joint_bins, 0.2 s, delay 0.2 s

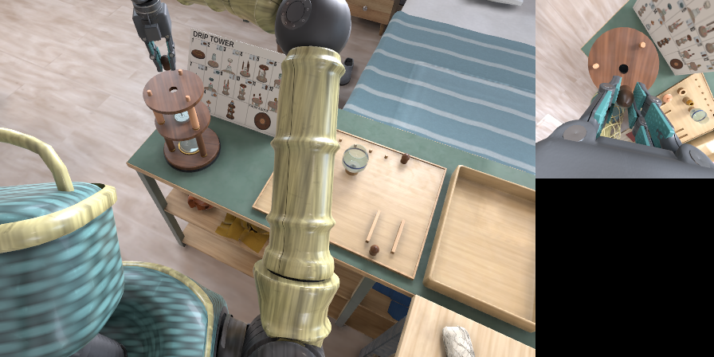R joints 127 8 58 77 132 79 44, 800 103 423, -1 -1 -100, 17 -99 1, 23. Torso joints 687. Camera 0 -215 1065, 54 3 -84, 3 -100 -2

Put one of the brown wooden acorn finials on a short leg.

123 121 129 125 126 124 128 0 128
